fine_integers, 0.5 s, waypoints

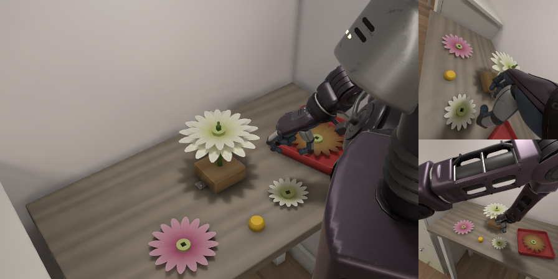R 244 -442 129, 1 0 -100, 98 20 1, 21, tips 13 16 91, 14 63 92, 6 37 62, -8 34 55, -18 33 49. Base. Camera 101 328 819, 30 -71 -64, -93 -36 -4
24350,-44245,12917,19765,24333,45,2126,1311,1584,9065,1351,6277,9160,563,3663,6184,-839,3398,5543,-1813,3321,4940,0,0,0

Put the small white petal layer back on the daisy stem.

24118,-44188,639,14827,27646,26,2122,1307,1595,9066,1341,6289,9163,564,3664,6195,-842,3392,5486,-1756,3332,4863,4,-20,1
